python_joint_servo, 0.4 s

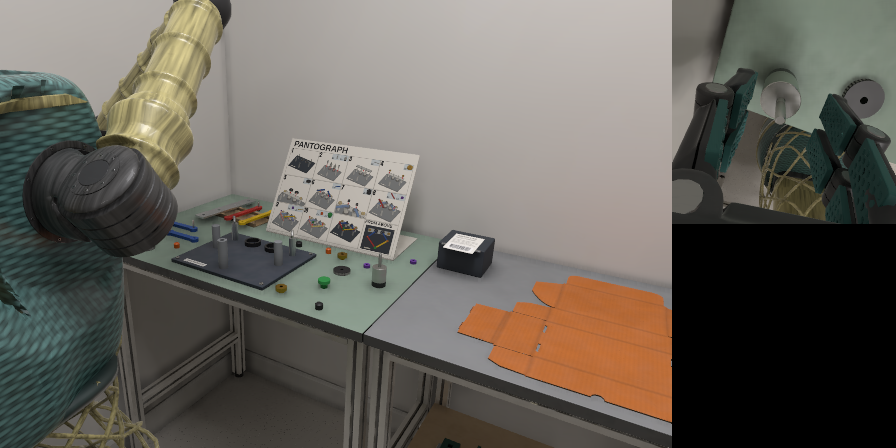R joints 127 -14 56 100 -51 -49 87, 532 303 87, 0 -1 -100, 0 -100 1, 51. Torso joints 567. Base. Camera -446 -786 563, 86 37 -34, 41 -91 3
arm.servo_j([2.215, -0.237, 0.974, 1.745, -0.884, -0.858, 1.510])
arm.gripper.move(0.051)
torso.move(0.567)
base.move(0.000, 0.000, 0.000)

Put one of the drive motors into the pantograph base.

arm.servo_j([2.193, -0.265, 0.942, 1.736, -0.894, -0.820, 1.516])
base.move(0.000, 0.000, -0.001)
